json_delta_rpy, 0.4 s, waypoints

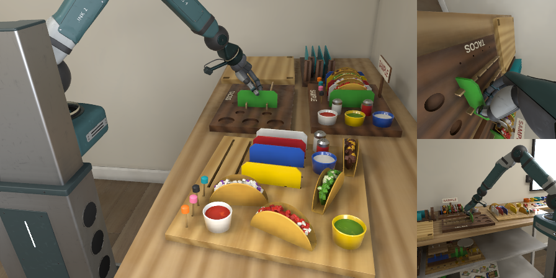R 431 -505 79, -22 -58 -79, 98 -10 -20, 12, tips 16 32 125, 22 60 124, 5 58 122. Base. Camera -699 -581 495, 86 20 -46, 19 -98 -6

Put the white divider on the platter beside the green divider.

{"arm": {"position": {"x": -7.8, "y": -14.7, "z": 35.6}, "rotation": {"roll": -0.8, "pitch": -0.8, "yaw": -1.5}, "grip": 0.22, "thumb": {"thumb_x": 0.0, "thumb_y": -3.8, "thumb_z": -0.8}, "index": {"index_x": -0.8, "index_y": 4.1, "index_z": 0.8}, "middle": {"middle_x": 0.0, "middle_y": 6.4, "middle_z": 3.1}}}
